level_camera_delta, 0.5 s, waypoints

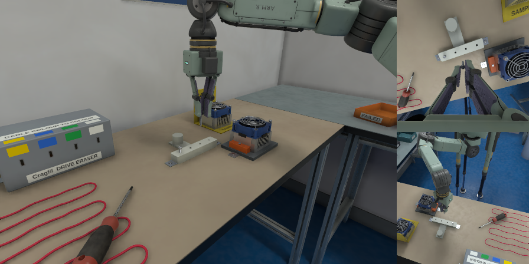R 11 188 586, 0 100 0, 90 0 43, 9. Base. Camera 1128, 0 40 92, 100 -1 0

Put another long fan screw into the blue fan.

R610485501500575500497 B500500500
